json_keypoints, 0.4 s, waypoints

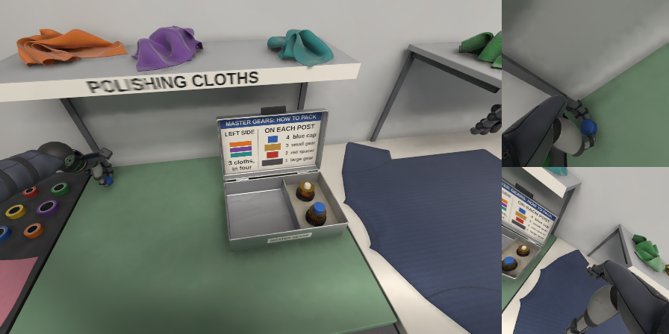R 428 -435 338, 0 0 -100, 100 0 0, 96, tips 15 -12 123, 21 106 124, 4 106 125, -13 107 122, -28 104 102. L 660 500 18, 0 0 -100, -97 -24 0, 24, tips 15 -28 124, 24 -67 125, 6 -67 125, -10 -40 63, -21 -39 57. Head 0 43. Camera 133 0 568, 73 0 -68, 0 -100 0
{"right": {"points": [428.2, -435.0, 458.2, 370.2, -434.9, 338.2, 486.2, -435.0, 338.2], "thumb": [14.9, -12.0, 123.1], "index": [21.1, 105.6, 124.2], "middle": [3.9, 106.3, 125.3], "ring": [-12.5, 106.7, 121.6], "little": [-28.2, 104.4, 102.2]}, "left": {"points": [659.8, 499.9, 137.7, 638.2, 495.0, 17.7, 681.0, 505.6, 17.6], "thumb": [15.5, -27.9, 123.9], "index": [23.6, -67.0, 125.2], "middle": [6.2, -67.0, 125.1], "ring": [-10.0, -40.2, 63.3], "little": [-21.0, -39.3, 56.6]}, "head": [0.000, 0.750]}

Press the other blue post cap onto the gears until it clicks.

{"right": {"points": [428.2, -435.2, 458.2, 370.1, -435.1, 338.2, 486.1, -435.2, 338.2]}, "left": {"points": [659.9, 499.9, 137.6, 645.4, 496.8, 17.6, 673.8, 503.8, 17.5], "thumb": [17.4, -53.8, 115.0], "index": [22.4, -52.9, 121.2], "middle": [6.1, -54.9, 120.2], "ring": [-9.9, -40.1, 59.4], "little": [-20.9, -39.3, 54.1]}}
